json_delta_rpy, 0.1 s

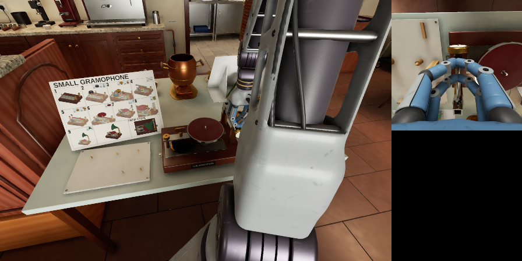R 574 -317 155, -2 1 -100, 49 87 0, 0, tips 19 -5 146, 18 3 144, -18 6 146, -18 -3 146. Base. Head -41 42. Camera 297 136 569, 56 -48 -67, -65 -76 0

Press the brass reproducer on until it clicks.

{"arm": {"position": {"x": 0.0, "y": 1.3, "z": 0.9}, "rotation": {"roll": -0.3, "pitch": -0.3, "yaw": 0.0}}}
